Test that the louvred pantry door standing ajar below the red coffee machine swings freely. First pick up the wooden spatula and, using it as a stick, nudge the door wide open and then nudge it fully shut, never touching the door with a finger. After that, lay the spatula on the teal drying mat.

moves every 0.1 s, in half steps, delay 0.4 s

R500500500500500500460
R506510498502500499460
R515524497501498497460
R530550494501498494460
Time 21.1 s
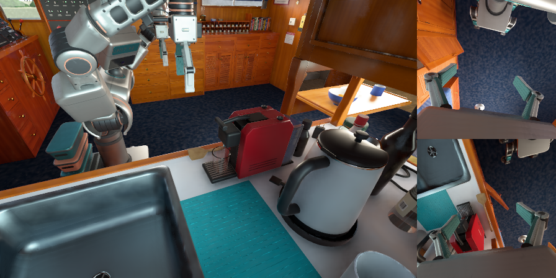C536 R485556394500600500472500596144e413535385 L444573518500600500472500596144e412545587

R545576491503496493460
R556598490505496489460
R564612490505494487460
R564618494504494485460
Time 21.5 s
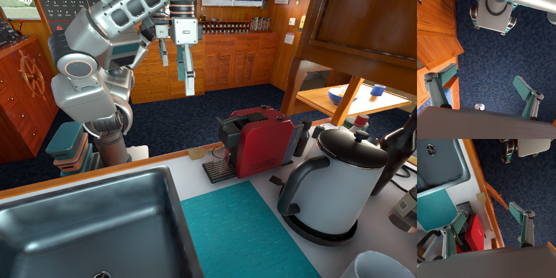C536 R486558394501600501472500596106e414536383 L444573519500600500472500596144e412545587

R563622500505496482500e542612420
R561624504505496482500e537616428
R559626505505496482460e533616436
R555620506505498482461
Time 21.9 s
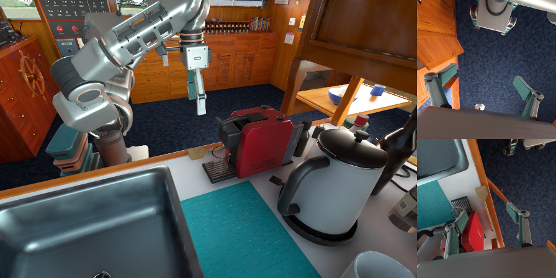C536 R495575392507600502469500595104e419548370 L444573518500600500472500596144e412545588

R550612509505498482500
R541592510504498485500
R531570510503498491500
R522542507
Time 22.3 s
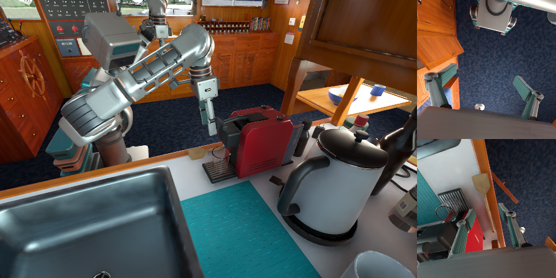C536 R505596393516599505467501594060e426566358 L444573518500600500472500596144e412545588

R509520503501500497500
hold
hold
hold
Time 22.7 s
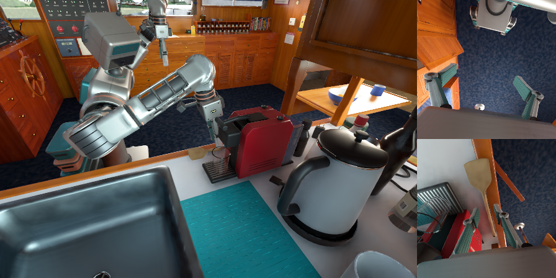C536 R512611394523597507466502594039e429580352 L444573518500600500472500596144e412545588

hold
hold
R500504500
R500508500
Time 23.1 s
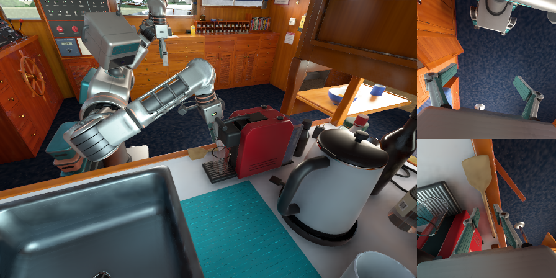C536 R513612394524597507466502594039e429582352 L444573518500600500472500596144e412545587

R500514500
R500514500502502499500
R500514500
R500514500
R500514500500500500500
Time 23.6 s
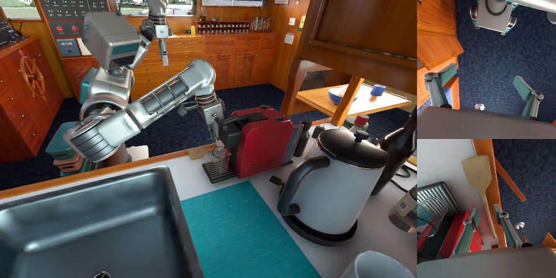C536 R513613394524597507466502594039e429582352 L444573518500600500472500596144e412545587

R500516500
R500514500
R500514500
R500500500
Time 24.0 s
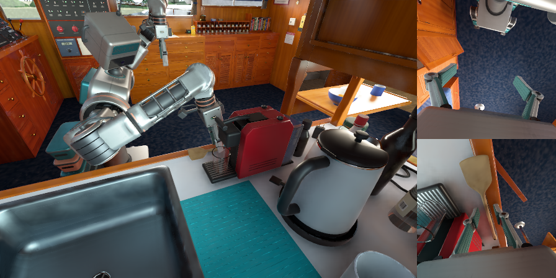C536 R513615394525597507467502594039e429584351 L444573518500600500472500596144e412545587

hold
hold
hold
hold
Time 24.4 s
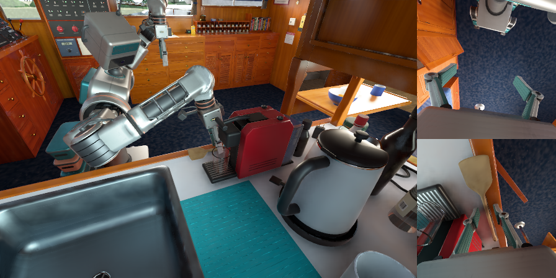C536 R513617394525596507467502594039e429585350 L443573519500600500472500596144e412545587

hold
R503500493500500500476
R505500487
R506500481
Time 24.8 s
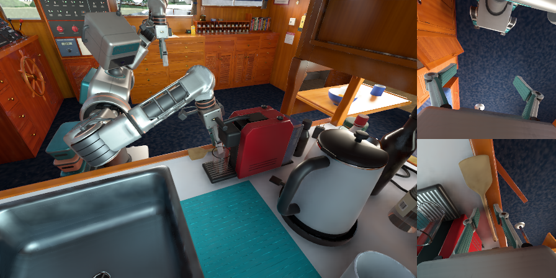C536 R513617394525597507467502594039e429585351 L444573519500600500472500596144e412545588

R506500481
R505506487
R504512492
hold
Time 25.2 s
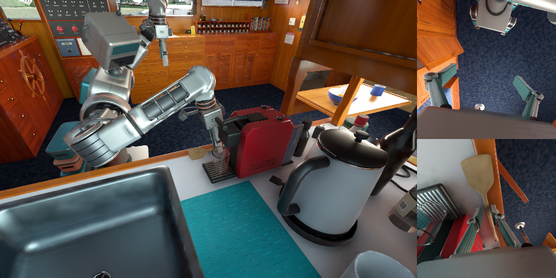C536 R513617393525597507467502594016e429585350 L444573518500600500472500596144e412545587

R502510499
hold
R500504500500500500484
hold
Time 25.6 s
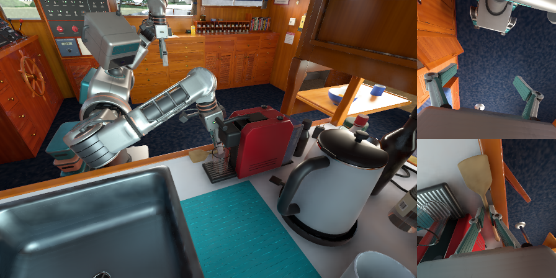C536 R514617391525597507467501594016e429586350 L444573519500600500472500596144e412545587

hold
hold
hold
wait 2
R500500500
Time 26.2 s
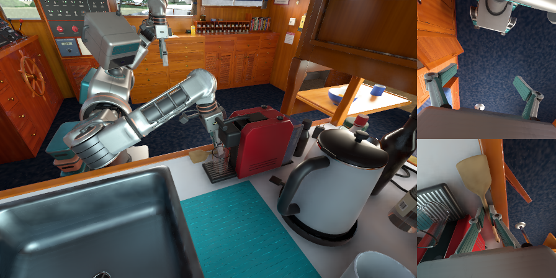C536 R514618391525597507467502594015e429586350 L444573518500600500472500596144e412545587

hold
hold
R500484500
R497468502498500501500
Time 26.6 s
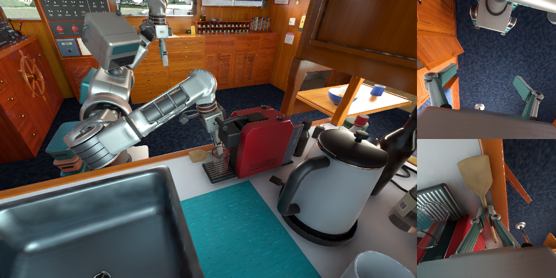C536 R514618391525597507467502594010e429587350 L444573518500600500472500596144e412545587

R480456506494496502500
R461454510489490505500
R436458513481482508500
R423460515475476513500
R423466522469474519500
R433472530467472523500
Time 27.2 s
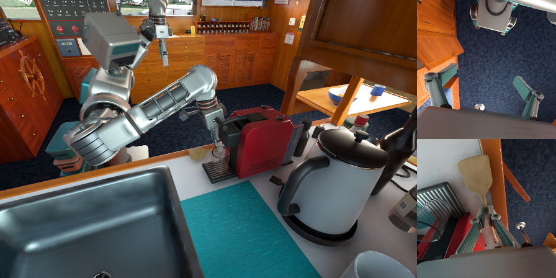C536 R514614391524597506467502594010e429583351 L444573518500600500472500596144e412545587

R454486539466474524500
R473502545466476524500
R493522553466478524500e549430573
R508538560467480523500
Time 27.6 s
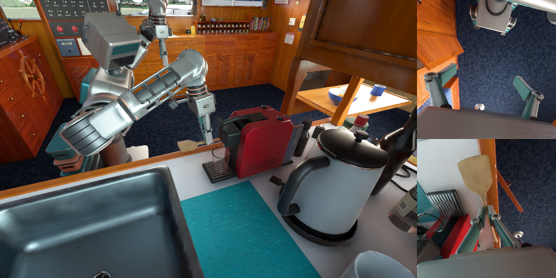C536 R502608394519598497455512589010e425575353 L444573518500600500472500596144e412545587

R519550562469482522500
R524556556472486519500
R521552544479488515500
R516542530485492510500
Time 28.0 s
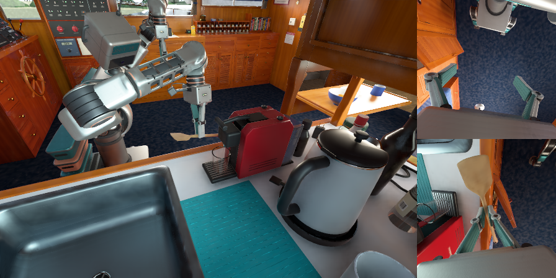C536 R496607401507597478441522578010e428560363 L444573518500600500472500596144e412545587

R510526518
R506512508497498502500
hold
hold
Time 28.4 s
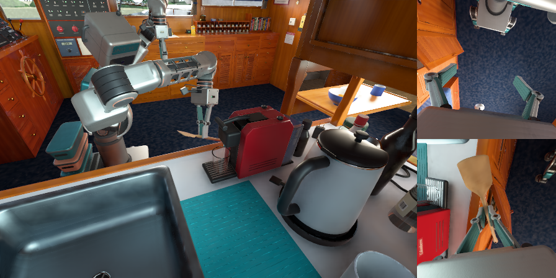C536 R499615410497592461431527568010e440554377 L444573519500600500472500596144e412545587

hold
hold
hold
R506514501497500502500
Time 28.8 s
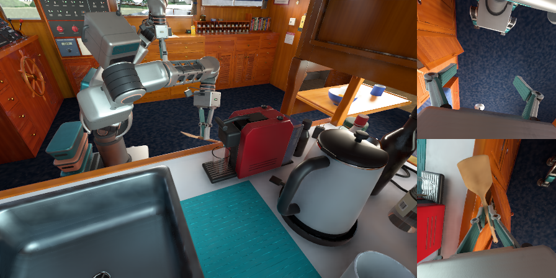C536 R501619413496591458429527565010e444553381 L444573519500600500472500596144e412545587

R512528504492500506500
R516544509487498506500
R517550515486494507500
R511552519486490507500
R502550523489486508500
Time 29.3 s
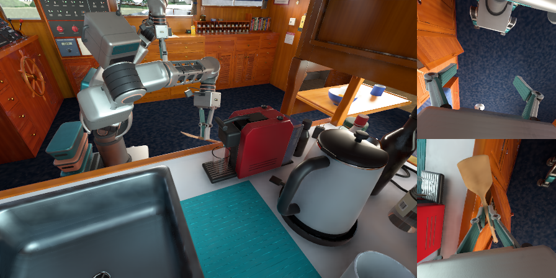C536 R501620413496590457429527565010e444553381 L444573518500600500472500596144e412545588

R489542530493482507500
R475534534497476507500e517514507
R461528539500474507500e513518494
R451526541501470509500e512524486
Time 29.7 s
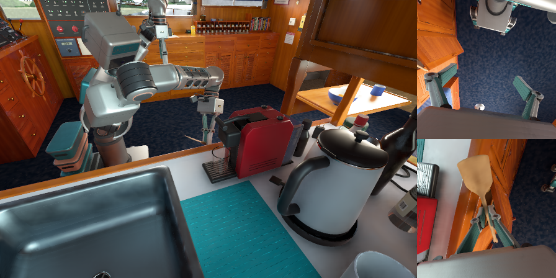C536 R503628415493586450426529560010e450554387 L444573518500600500472500596144e412545587

R438524543502466513500e508516490
R429520545503464515500e504510495
R418512543504460517500e495502493
R413504536505460518500
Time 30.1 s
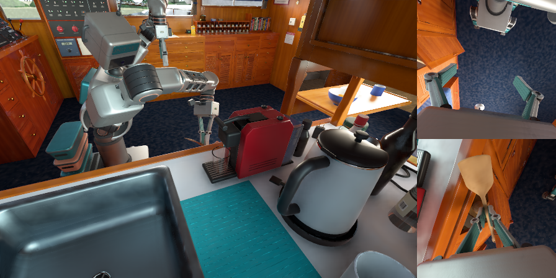C536 R499634421497584447417528549010e454556390 L444573518500600500472500596144e412545587

R412500527505458518500
R413500519505460521500
R415500511506460523500
R415498503507462524500
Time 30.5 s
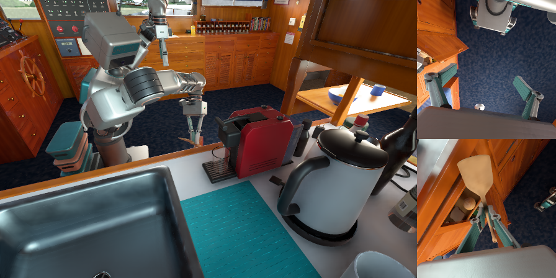C536 R487637428502585447407520530010e455558388 L444573519500600500472500596144e412545588

R416490495508462526500
R418484487508464526500
R425476484507466527500
R433472481505472525500
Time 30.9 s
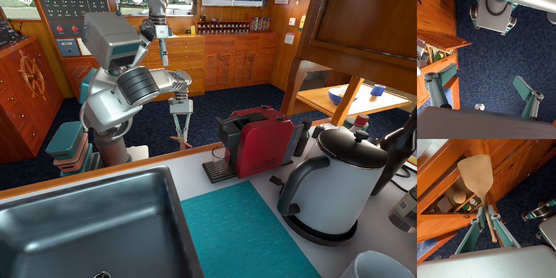C536 R473637431504587451401509507010e452557385 L444573519500600500472500596144e412545587

R450472484504478519500
R464478486502484513500
R480486492
R491494497501496504500
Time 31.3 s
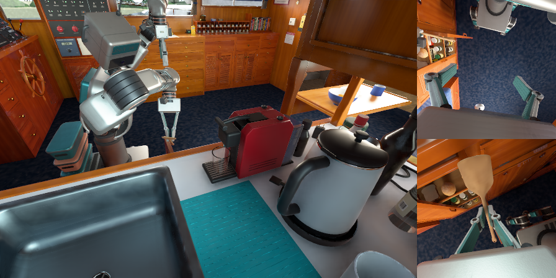C536 R459634429502590455401495485010e445557378 L444573518500600500472500596144e412545588

hold
R500500500
hold
hold
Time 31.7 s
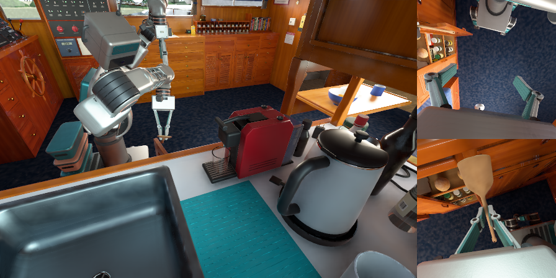C536 R453630427499590457404488476010e440557374 L444573518500600500472500596144e412545588

R499480498499500503500
R495460493502500506500
R486430483502498513500
R476416466502496520500
R469428438498494528500
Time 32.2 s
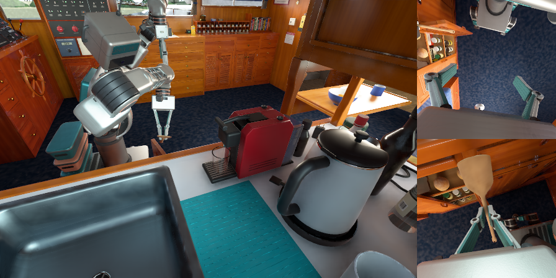C536 R453630427498590457404487476010e440557373 L444573518500600500472500596144e412545587

R466460416494492533500
R476508412491494528500e442500469
R491546424490496517500
R503568444
